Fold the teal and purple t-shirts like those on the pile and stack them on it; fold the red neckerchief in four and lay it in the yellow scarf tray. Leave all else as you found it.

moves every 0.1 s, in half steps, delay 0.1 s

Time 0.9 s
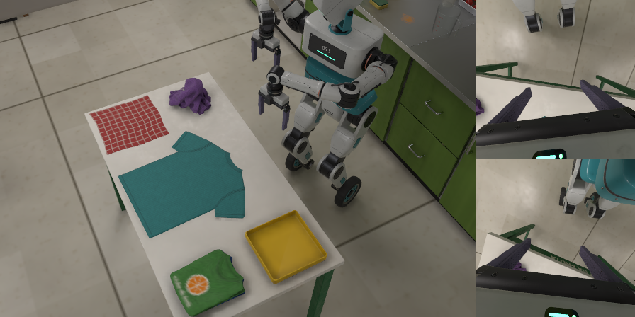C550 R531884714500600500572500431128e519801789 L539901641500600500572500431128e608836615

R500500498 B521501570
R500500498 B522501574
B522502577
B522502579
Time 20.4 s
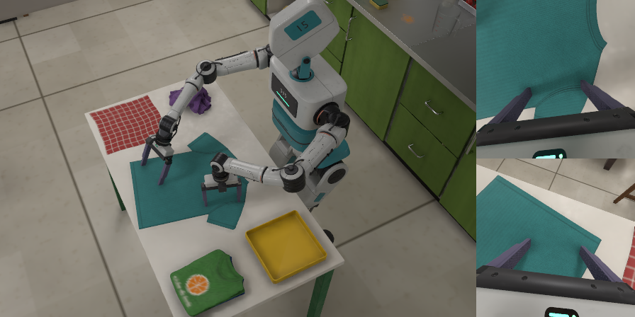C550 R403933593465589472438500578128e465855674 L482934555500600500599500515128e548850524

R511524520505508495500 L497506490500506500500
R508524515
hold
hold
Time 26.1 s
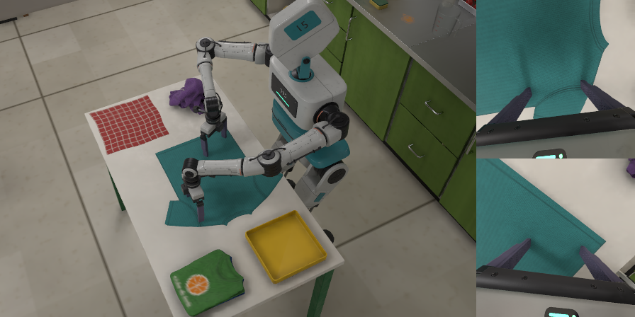C550 R472934635501600500558499581128e463850707 L454934548498600499541500409128e529855545

R470506486 L470502482494500513500
R470506486 L468500481494500513500
R469506488 L468500483492500511500
R469506488 L468500483492500511500
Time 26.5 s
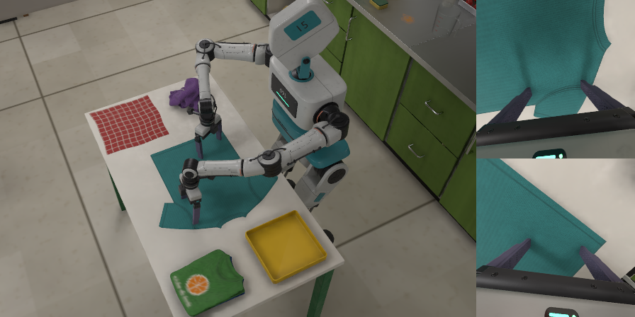C550 R466934631501600500558499581128e463851705 L448934545489599495541500409128e529855545

R471506488 L472498486494498511500
R477506491 L478500487495498509500
R485506494 L483500492497500508500
hold
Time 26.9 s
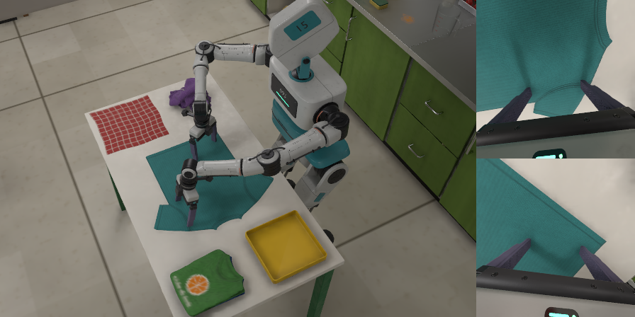C550 R460934629501600500558499581128e463851703 L442933542482598491542499409128e528855546

hold
hold
R500502502 L500496500
R500496502 L500490500
R500488502 L500484500
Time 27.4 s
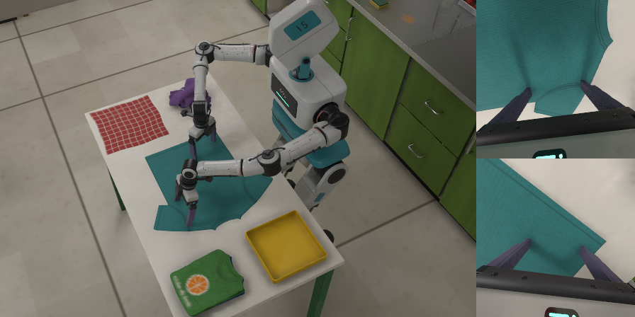C550 R460934629501600500558499581128e463851702 L442933542481598491541500409128e529855546

R500480500502500500497 L502480500
R500478500 L504480501500498500500
R500482500500502500489 L508482503500494498489
R500488502500506500500 L515484506502484498500
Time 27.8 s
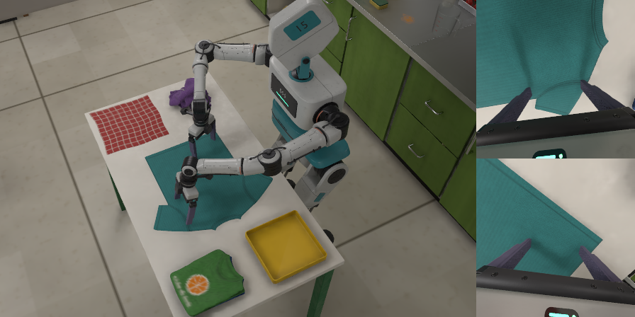C550 R460930629501600501558499581125e463849702 L442929542481598491542500409128e529853544

R501490504500508500490 L525486512502474498479
R503490508500510500500 L536488517505468497500
R505490511500510500489 L547488523505466495472
R506492515500510500500 L559488526505466497500
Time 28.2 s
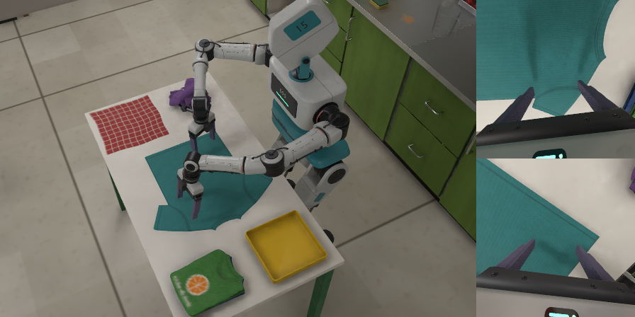C550 R460928630501600501563499578107e463848703 L447926545484598490557500418107e532850541

R506494517500510500490 L568490532505466497490
R508494517500510500500 L574490535505466495500
R507496519502510500490 L578492537505466495489
R507496521502510500500 L580494537505466495500
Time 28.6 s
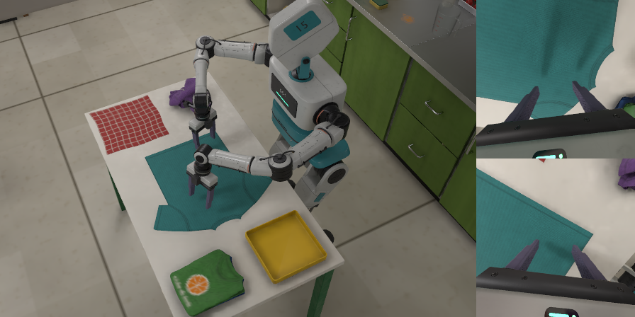C550 R462926633501600501569499573086e463847707 L462923551489599489577501436086e538846532

R507498521500510500490 L580496537507466495490
R507498519500510500500 L578498537507466495500
R508498517500510500494 L574498537505466495494
R508500517500510500500 L568500534505466497500
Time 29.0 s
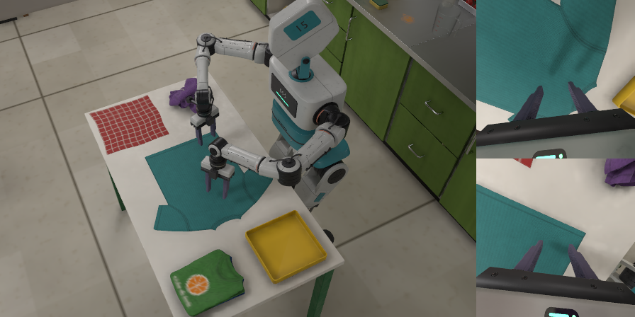C550 R463925638501600501574499567066e464847711 L479922559494599490591501458065e546844526

R506500517500510500495 L564500533505466497495
R506502515502510500500 L560502531504468499500e520492487
R506502515502510500494 L560504531504468499495
R506502515500510500500 L562506531506468499500
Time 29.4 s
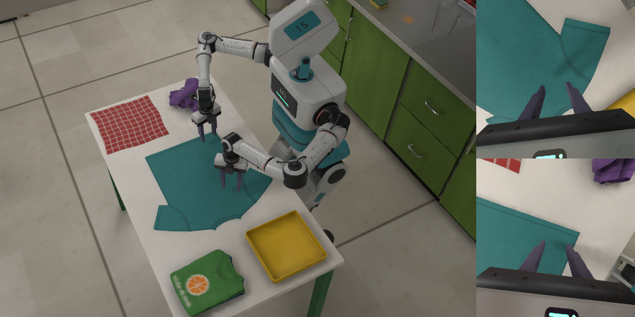C550 R465925641500600501579499561055e465847715 L493922566498600492598501482054e550843522

R506502515500510500495 L562506531506468499495
R506504515500510500500 L562508531504466499500
R506504517500510500496 L562510531504466499495
R506506517500510500500 L560510531504468499500
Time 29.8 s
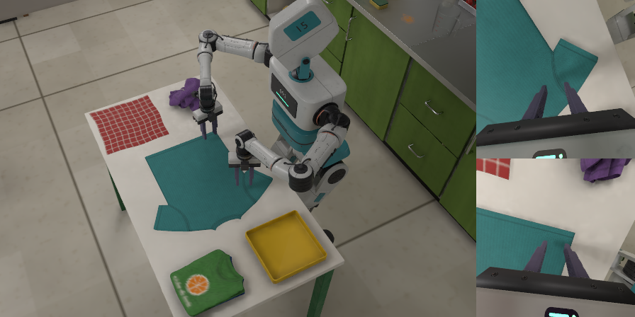C550 R466926645500600501584499555044e466848718 L507923573499600495600501507044e555844519

R506506513500510500496 L556510530504470501496
R506506513500508500500 L553512526504472501500
R504506513500508500497e505494511 L547512523504476499500
R505506511500506500500 L539510522502480498500
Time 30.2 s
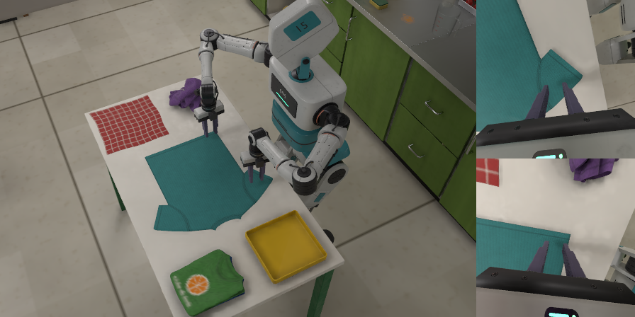C550 R467927648500600501587500549036e468848722 L520926579499600498595501530035e559846517

R503504506500504500500 L532508517502482498496
R501504506502504498500 L525506512502486500500
R501502504502504498500 L517504508502492500500
R502502502500502500500 L509502505500496498500
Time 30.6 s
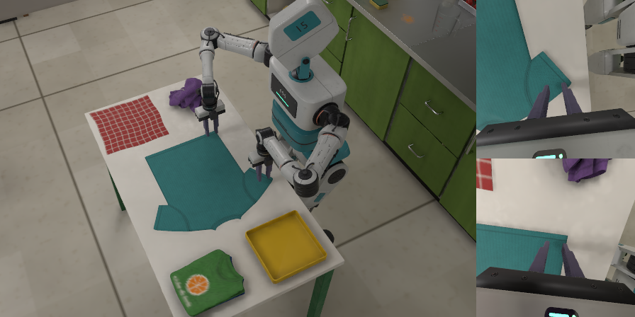C550 R468928650500600501589499545033e468848723 L527927583500600499590501543031e560848517

hold
L500500500500500500500
L500500500
R500500500 L502502500
